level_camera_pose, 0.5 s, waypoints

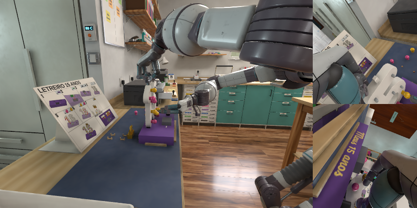R 33 252 777, -96 20 17, -20 -12 -97, 19, tips 22 29 153, 23 84 155, 9 54 93. L -43 104 751, -1 100 0, 85 1 -53, 0, tips 30 -55 100, 27 -55 152, 8 -55 93. Base. Camera 354, 0 27 96, 100 0 0
R508563444404520517480488403019t500500500i500500500m500500500 L489526438499600500585501447000t500500500i500500500m500500500 B500500500

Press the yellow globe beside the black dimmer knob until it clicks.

R508563445403520516482488402002t499507500i500501500 L489526438498600500584501446000t501500500i503511494
